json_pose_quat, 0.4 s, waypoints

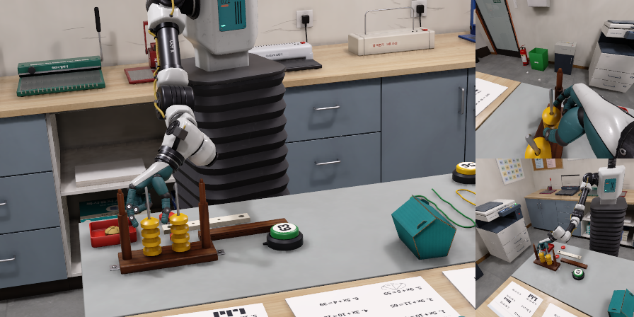R 618 -471 904, 57 -14 -81, -20 -98 2, 33, tips 14 14 124, 15 79 126, 6 44 66, -10 42 58, -22 41 53. Base. Camera 2211 -931 1590, -87 37 -32, 41 91 -6
{"arm": {"position": [0.618, -0.471, 0.904], "rotation": [0.043, 0.947, -0.094, 0.303], "gripper": 0.033, "thumb": [0.014, 0.014, 0.124], "index": [0.015, 0.079, 0.126], "middle": [0.006, 0.044, 0.066], "ring": [-0.010, 0.042, 0.058], "little": [-0.022, 0.041, 0.053]}, "base": [0.000, 0.000, 0.000]}

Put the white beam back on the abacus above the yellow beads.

{"arm": {"thumb": [0.015, 0.013, 0.124], "index": [0.015, 0.081, 0.126], "middle": [0.006, 0.043, 0.074], "ring": [-0.010, 0.041, 0.064], "little": [-0.022, 0.040, 0.058]}}
